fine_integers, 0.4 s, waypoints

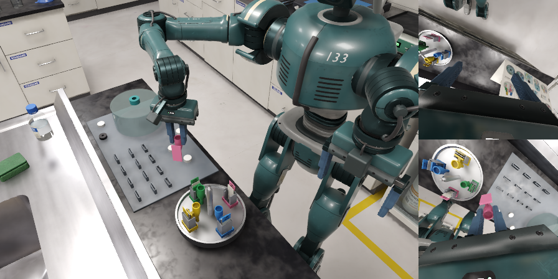R 406 -185 215, 0 0 -100, 56 -83 0, 21. L 334 249 325, 0 0 -100, 0 100 0, 110. Base. Camera 771 355 797, -49 -55 -67, -73 68 -3
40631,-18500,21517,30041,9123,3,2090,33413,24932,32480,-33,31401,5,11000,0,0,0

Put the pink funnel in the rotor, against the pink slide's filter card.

40074,-14218,22608,24608,19535,15,0,33412,24926,32481,-32,31400,0,11000,-11,-8,-1
